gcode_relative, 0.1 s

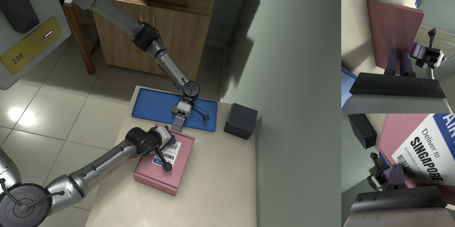R 549 33 104, 40 61 -68, -36 -58 -73, 0. L 544 97 74, 6 -95 -31, 2 -31 95, 14. Base. Camera 650 -309 856, -17 50 -85, 90 42 7

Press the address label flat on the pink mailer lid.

T1 G91 G1 X0.0 Y0.0 Z0.0 A0.0 B0.0 C0.0 S0.2
T2 G91 G1 X0.0 Y0.0 Z0.0 A0.0 B0.0 C0.0 S14.3
